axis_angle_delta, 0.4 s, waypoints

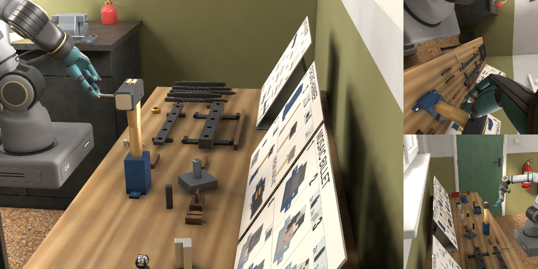R 310 -148 1018, 55 -15 -82, 9 99 -13, 1, tips 15 29 105, 15 48 106, 5 38 53. Camera 727 -1342 1396, -14 92 -36, 99 14 -2

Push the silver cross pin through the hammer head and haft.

position: 0.4 -0.1 0.1; rotation: 0.17 -0.02 0.99 3.2; gripper: 0.0; thumb: 0.1 1.4 -0.5; index: 0.1 -1.5 -0.6; middle: 0.0 0.0 0.0
